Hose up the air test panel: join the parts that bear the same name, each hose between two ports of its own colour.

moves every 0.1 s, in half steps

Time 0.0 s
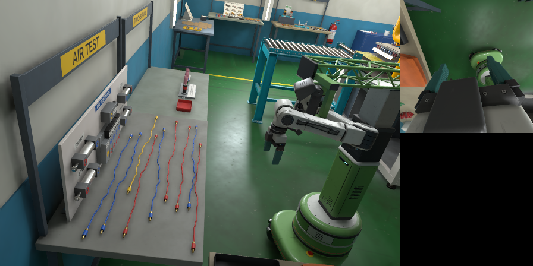C529 R601682534500600500482500598094e681636519

hold
R500494500
R500484500e500484500
R500468500e500468500
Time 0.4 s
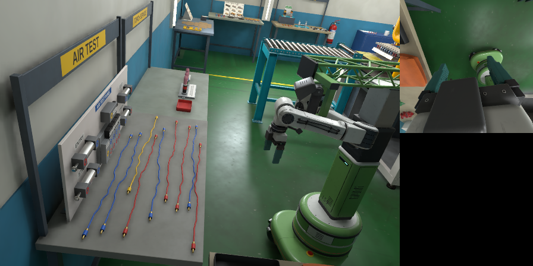C529 R601679534500600500482500598094e681635519

R500454500e500456500
R500448500e500454500
R500448502e500454500
R500454502e500456500
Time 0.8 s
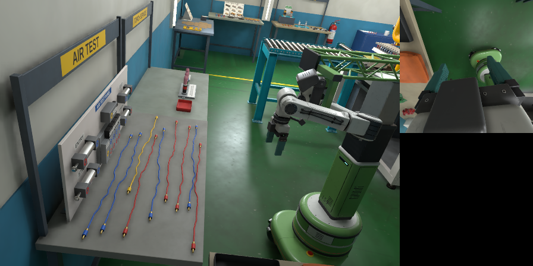C529 R601669534500600500482500598094e681625519

R500458500e500458500
R500460500e500460500
R500460500e500460500
R500462500e500460500
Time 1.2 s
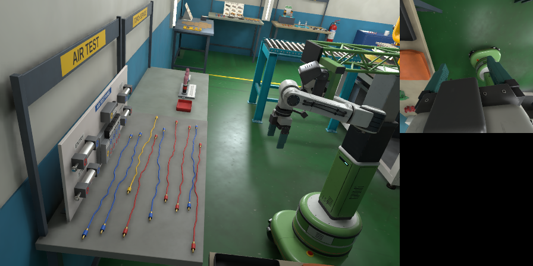C529 R601660534500600500482500598094e681616519

R500462500e502462500
R502472500e502468500
R502486500e502480500
R500496500
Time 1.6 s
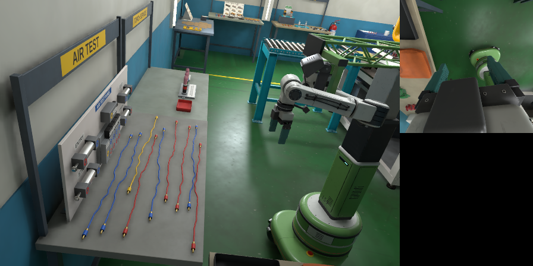C529 R601656534500600500482500598094e681610519

hold
hold
hold
hold
hold
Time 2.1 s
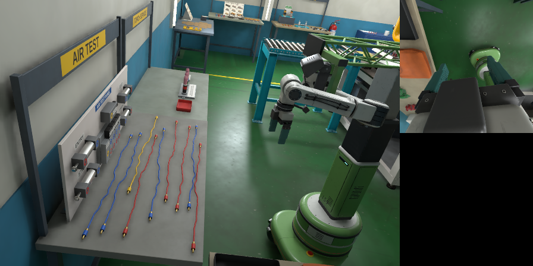C529 R601656534500600500482500598094e681610519

B504502499
B508504497
B512505496
B516507495
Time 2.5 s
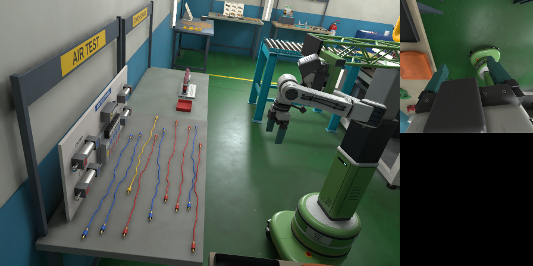C529 R596656532500600500483500599094e678610517

B521509493
B525510491
B528512491
B531513490
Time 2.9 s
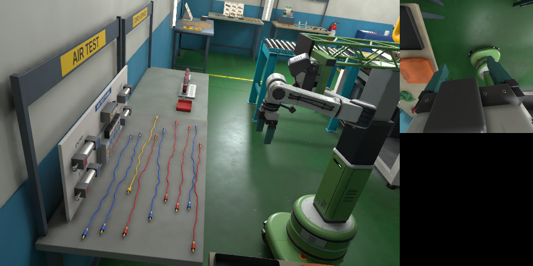C529 R584656529500600500486500599094e665610513

B534514489
B536515487
B539517487
B541518487
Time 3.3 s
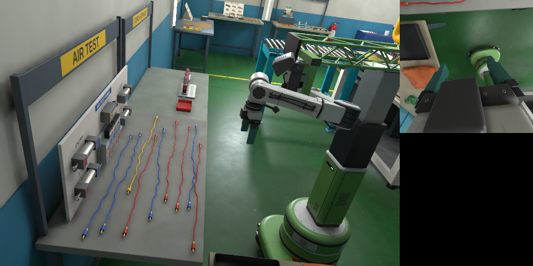C529 R565656526500600500489500599094e647610506

B542518486
B542517485
B543518485
B543518486
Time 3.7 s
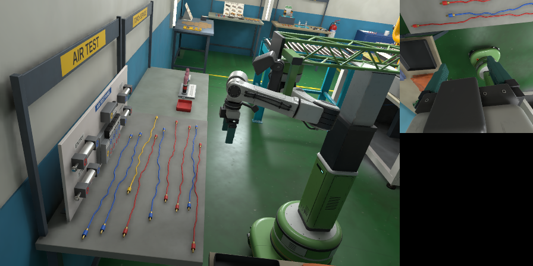C529 R544656523500600500494500600094e625610499

R500500500 B543518486
B542518486
B540517486
B538516487
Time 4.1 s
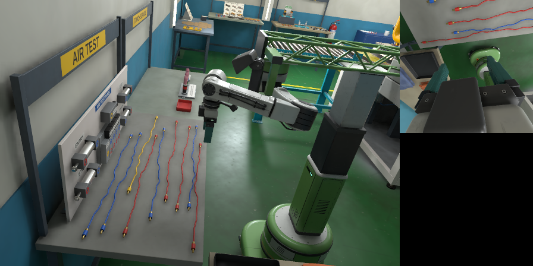C529 R523656520500600500498500600094e603610493

B536515488
B534514489
B531513490
B527512491
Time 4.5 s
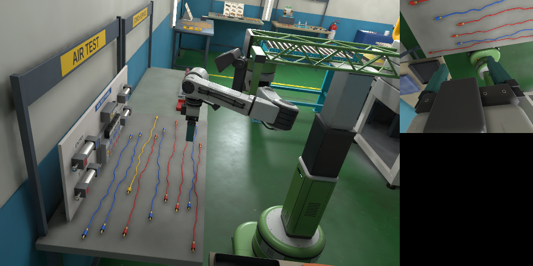C529 R507656519500600500501500600094e585610489

B523510492
B520508493
B516507495
B511505496
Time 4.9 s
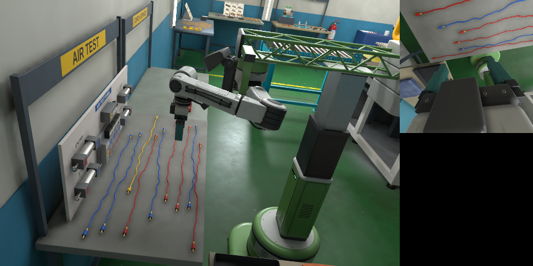C529 R498656518500600500503500600094e574610487

B507503497
hold
hold
hold
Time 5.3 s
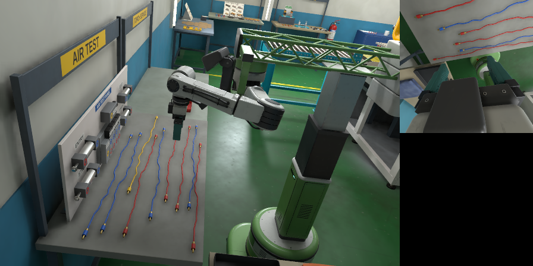C529 R497656519500600500504500600094e572610487

hold
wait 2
E503508
E511532
E522564
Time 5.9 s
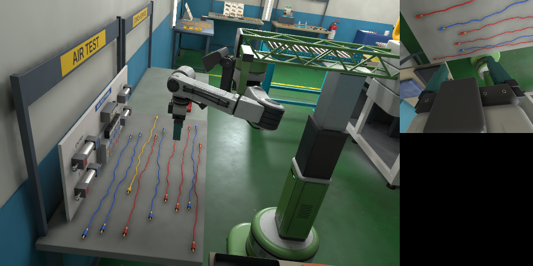C529 R496656519500600500504500600094e572610487

E532594
E538609
E537606
E529583
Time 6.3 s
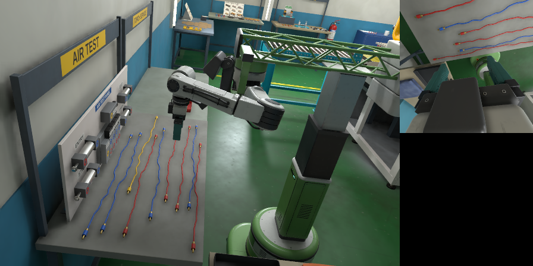C529 R496656519500600500504500600094e572610487

E517550
hold
hold
hold
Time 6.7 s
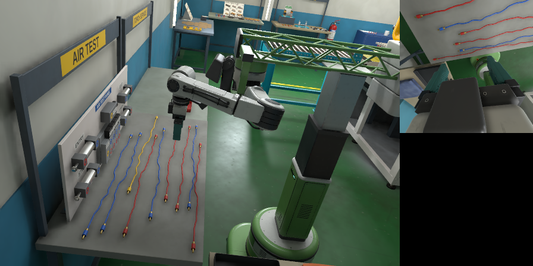C529 R496656519500600500504500600094e572610487

hold
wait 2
R498508500500498500460
R496518501500492502460
R490530502499484506460
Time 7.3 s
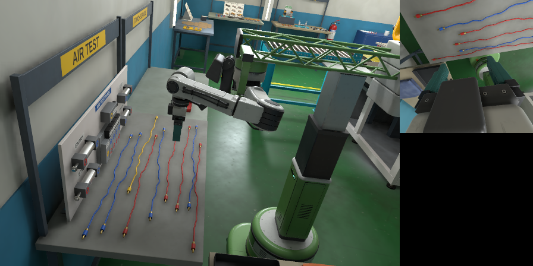C529 R496658519500600500501500600094e572611487

R484538503500476508500
R474544505500468510500
R466546504498464513460
R458548506496462513460e475518499
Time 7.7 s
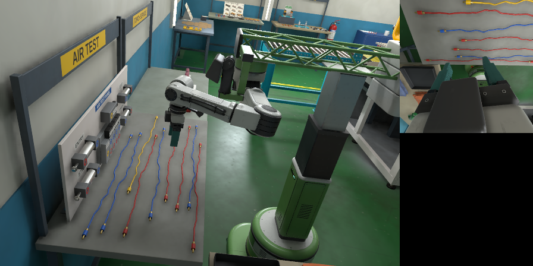C529 R491666519493600498480500598070e570616486

R454548507496462513460e471526497
R450550505496462513465e459550498
R450552505494462513500e458566502
R450554505494462511500e454566505
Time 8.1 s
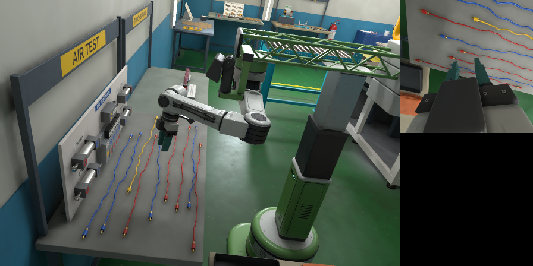C529 R481678521485599492454500589034e562626486

R452548505492462512500e454548507
R452554505492462510500e447536510
R452556507492462510500e443530513
R452556505492462510500e444530515
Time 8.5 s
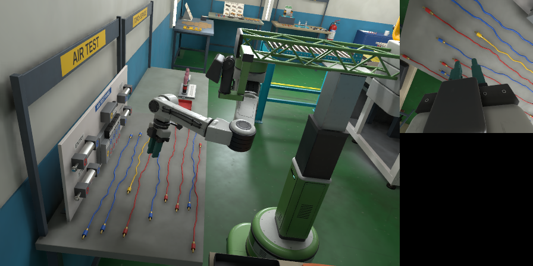C529 R471689522482597482431501572026e551634488

R452556505490462510500
R454558505489462508500
R454560505489462508500
R456562504489462506500
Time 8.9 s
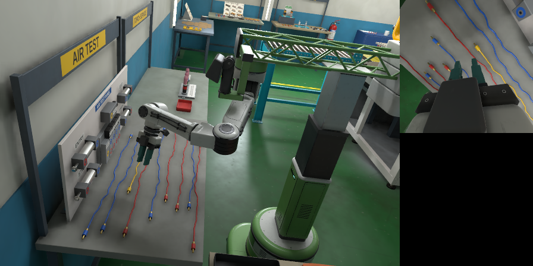C529 R461701522483594470414500551026e539642493

R456562504489462506500e433534535
R458564504487462505500
R462564503487462505500
R470564504489464504500
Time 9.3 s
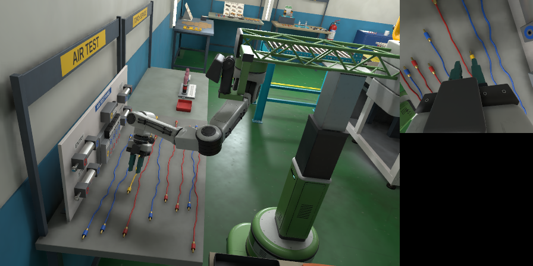C529 R452715523490590458403501525026e525650501

R478562502488466502500
R488558500490474502500e464530535
R492550501494482501500
R498534500496490501500
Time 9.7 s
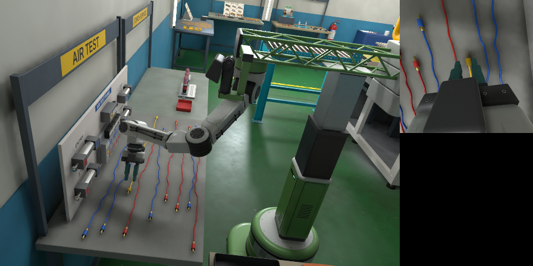C529 R448727523498587451400500505026e518657508

R498522502498496500500
hold
hold
hold
hold
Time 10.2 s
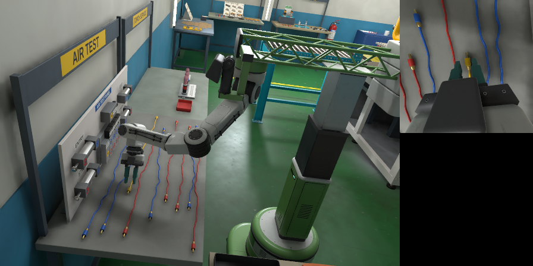C529 R448730523499586450400500503026e517659510

hold
R500508500
R500520500
R500532500
R498538500500502500500
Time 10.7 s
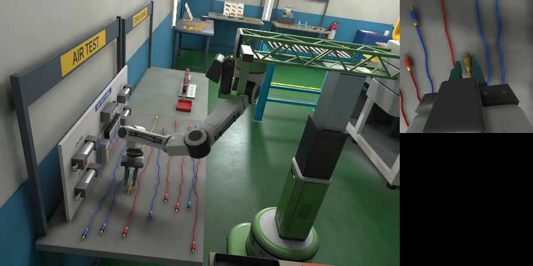C529 R448734523499586450400500503026e517661510

R498532502
R500520500
R500508500
R500502502502500502500
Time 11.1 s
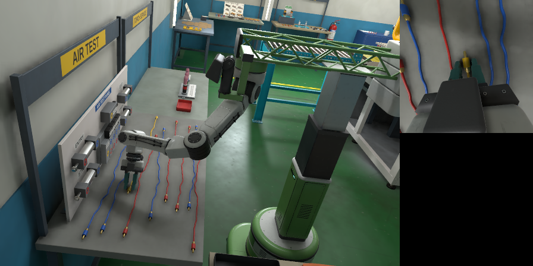C529 R448739523498586450400500504025e517663512

hold
R500500500500500500474
hold
hold
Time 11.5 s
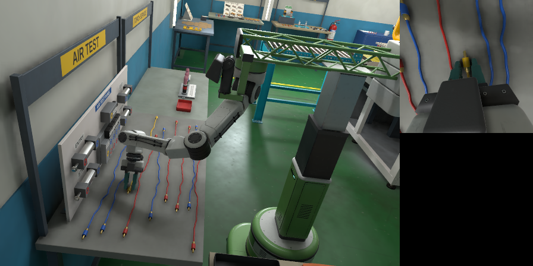C529 R448739523498587450400500504026e517663512

hold
hold
hold
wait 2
R500494500e497490496
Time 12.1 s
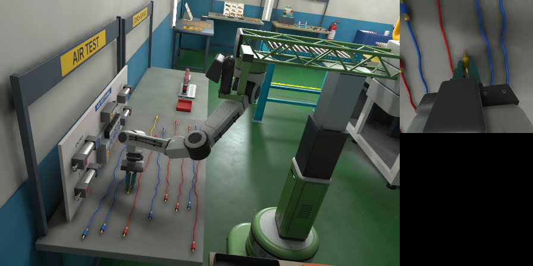C529 R448739523498587450400500504014e517663512

R500486500500502500500
R498474502500508500500
R497466505500516500500
R492466512500526500500
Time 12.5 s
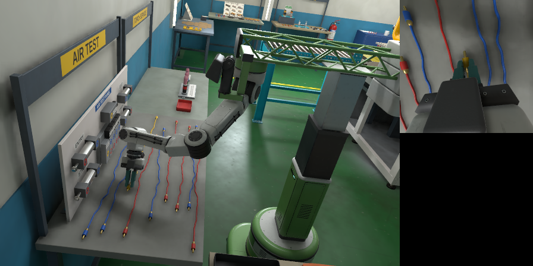C529 R447734524495587450400500510014e518660510

R489472516500534500500
R488476521500538500500
R486478525500540500500e503474485
R483478530500538500500e500474488
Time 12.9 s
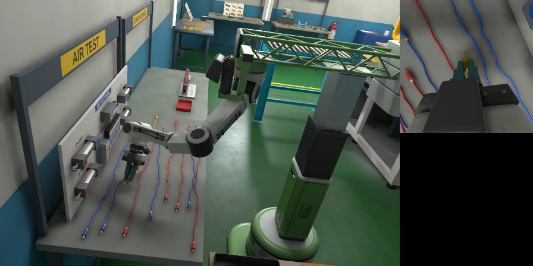C529 R445729528482587453407500536013e519656507

R484478532502538500500e500476490
R484480532502538500500
R484482532500538500500
R484482532500538500500
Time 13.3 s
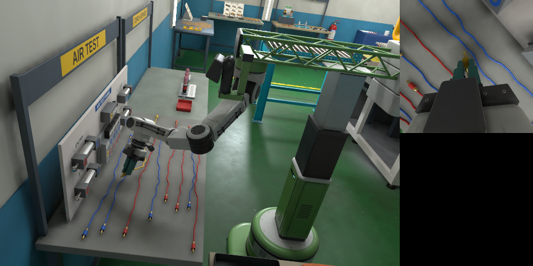C529 R441725535470587460420500560013e519651505

R484482532500538500500
R486484531500538500500e500478492
R486486533500540502500e500476492
R484484534500540500500
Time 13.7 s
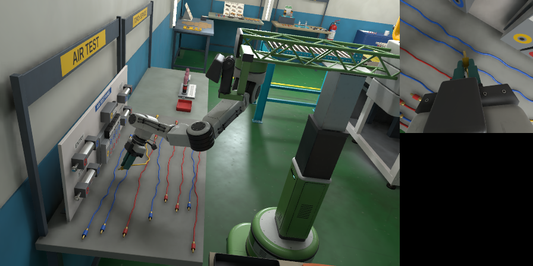C529 R438722541460587470440500580013e519647503

R484486534500538500500
R484486536500538500500
R488488535502538500500
R488488533502538500500e497480496
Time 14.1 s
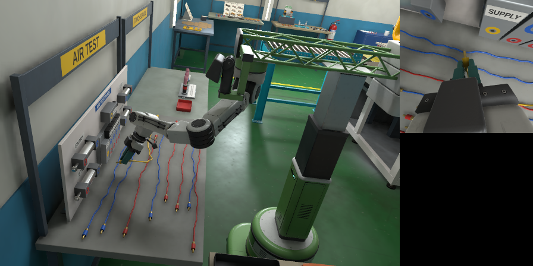C529 R435719549454587482464500593013e518644503

R487488531500538502500
R489490527500538500500
R490492524500538500500
R489490518500534500500
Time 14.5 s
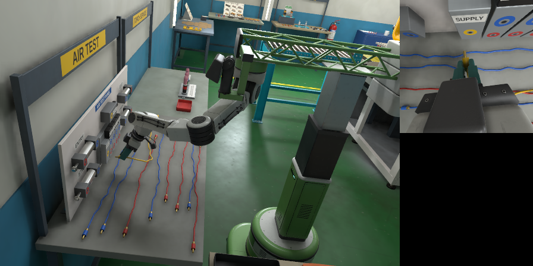C529 R432717554451587496491500600013e518640502

R488492512500526500500
R485496507500514500500
R482498503
R486498503500502500500
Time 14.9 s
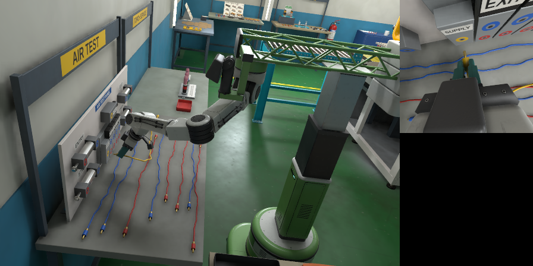C529 R429716556450587502503500600013e517639503

R492498500e493492503
hold
hold
hold
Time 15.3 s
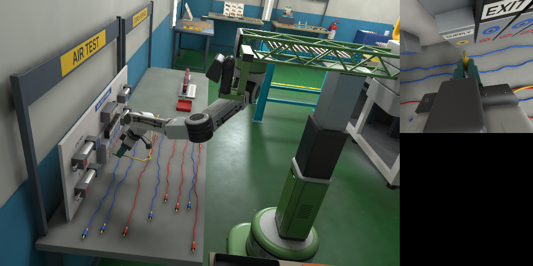C529 R428716556450587502504500600013e516638503

R486500501500498500500
R474500501500496500500
R472500503
R480500500
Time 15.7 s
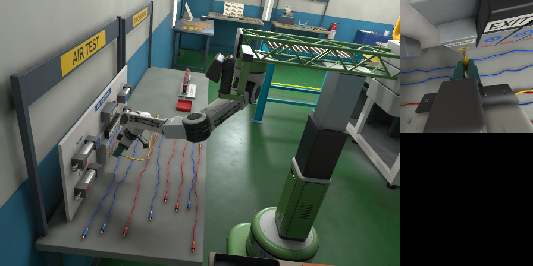C529 R424716556451587501502500600013e513639505

R486498501
R490498500
R494498501
hold
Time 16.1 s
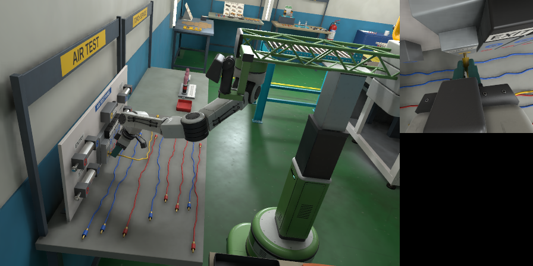C529 R422716556451587501502500600013e512639506

hold
R490498500
R480498502
R474498501500502502500
R470498502
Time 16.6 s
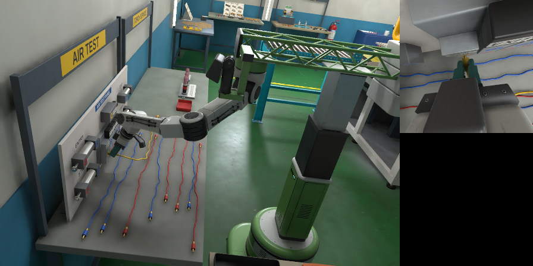C529 R421716557452588501502500600013e511640507

R467498500
R470498502
R474498501
R476498501
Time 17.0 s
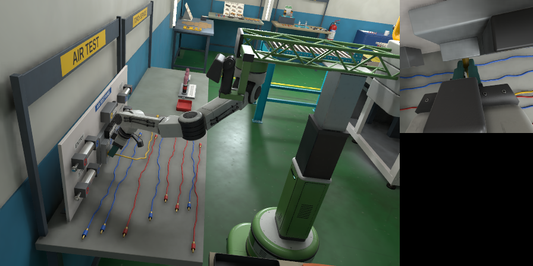C529 R419716557454589501503500600013e509640508

R486498501e498496500
R498498500
R502498500
R506498501
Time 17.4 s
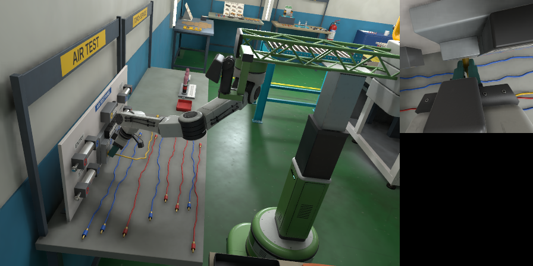C529 R419716557451587501503500600013e510639508

hold
hold
R506498501500500498513
hold
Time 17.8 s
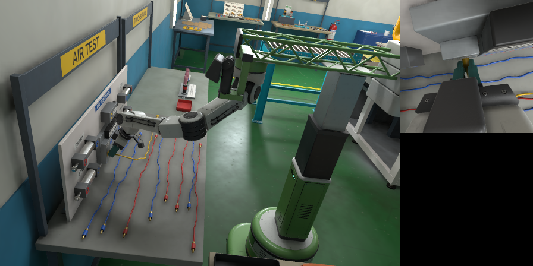C529 R419716557451587501503500600014e510639507

hold
hold
R502498500
R504494499
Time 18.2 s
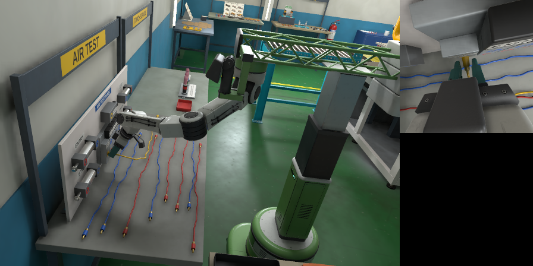C529 R420716557451587501503500600026e511639507

R508486499
R520474496500498502500
R533464492500494502500
R544460475500484502500e543498469
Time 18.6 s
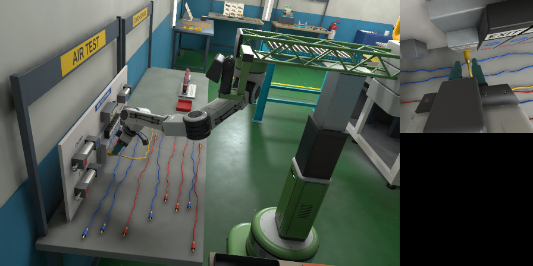C529 R424711556450587500501500600026e514637504

R547466459501472504500e551508468
R545482435499466506500e555512469
R537496418497464507500e554508472
R532510402499462506500e556510473
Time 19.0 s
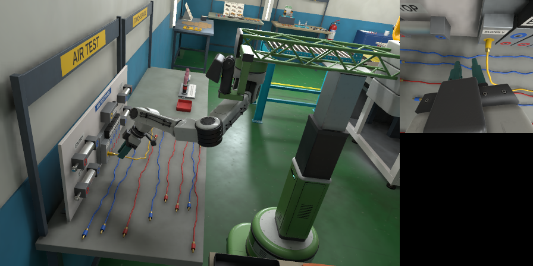C529 R434707541448584487475500597026e525638498

R527516395499462506500e551510478
R522518390497462505500
R518518391497462505500
R512518390497460505500e529516492
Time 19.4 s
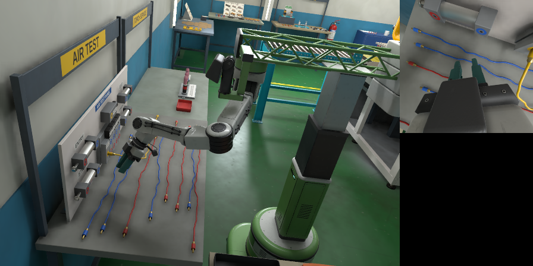C529 R438711518450582471450499586026e535641494

R506516391495462505500e520514496
R502518392495462505500e510514500
R498518393495462505500e504512501
R494518391495462505500e491512506
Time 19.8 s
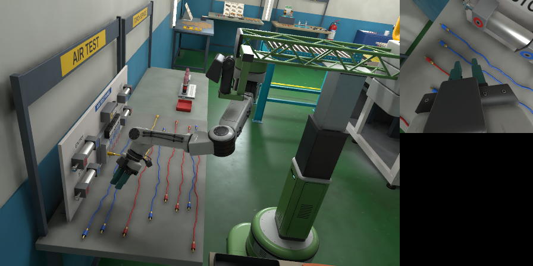C529 R438715495458579456428500569026e538644493

R488518392494462503500e478516512
R484520393494462503500e466514516
R478522396493462503500
R473526399493462503500
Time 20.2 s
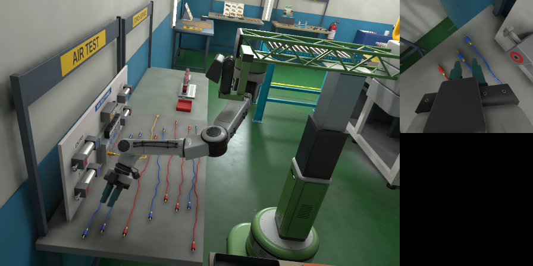C529 R434720472470576442411501546026e532647497

R468526406493462503500
R465528423493464503500
R463530444494468503500
R463528464494474501500
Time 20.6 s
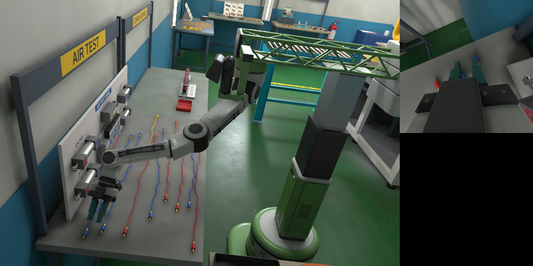C529 R427726457485573434403500523026e515652508

R466524480496482501500
R473516495498490500500
R484508499
R490502502
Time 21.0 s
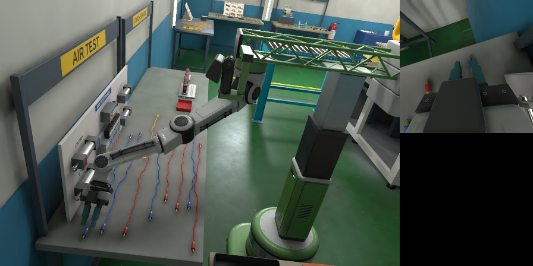C529 R423729455490573432401501516026e500652521

R496500501
hold
hold
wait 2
Re504508499
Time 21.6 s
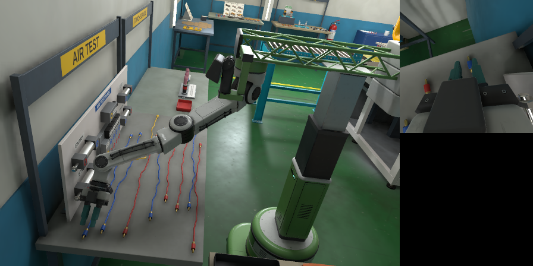C529 R422729455489572432401500516026e500652522

hold
Re511516496
Re513520495
R500500500e512522498
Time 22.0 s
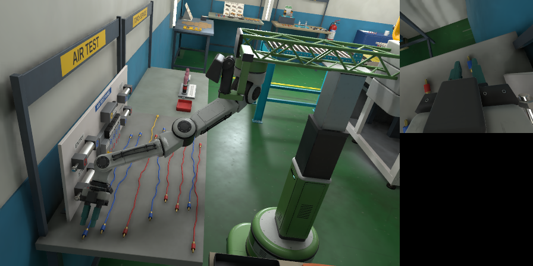C529 R422729455489572432401500516026e502655521

Re508520500
Re509522502
hold
Re509522506
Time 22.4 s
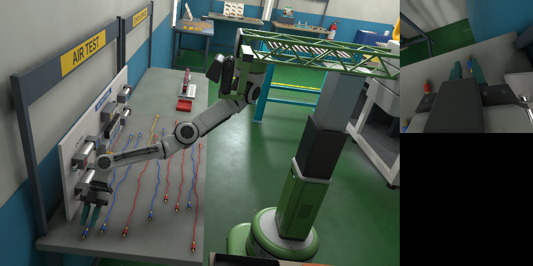C529 R422729455489572432401500516026e504659522

Re510528508
Re508528511
Re506522511
Re505522513
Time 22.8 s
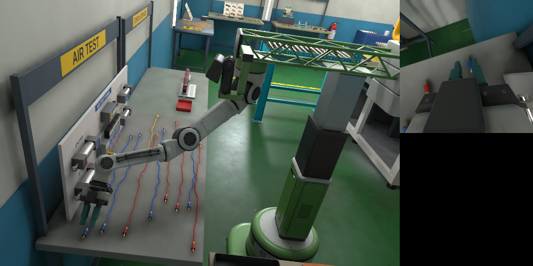C529 R422729455489572432401500516026e505664524

Re503522516
Re501522518
Re499520518
Re499518518
